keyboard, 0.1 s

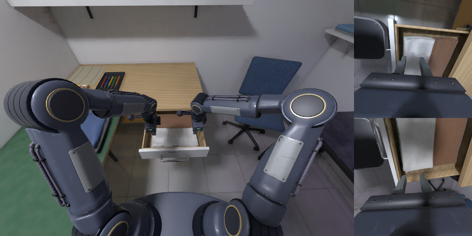R 98 587 432, 0 99 14, -3 -14 99, 36. L -127 587 424, 0 99 14, -4 -14 99, 36. Base. Head 0 49. Camera 1461, 0 75 66, 100 0 0

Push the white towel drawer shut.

R> r1 L> r1
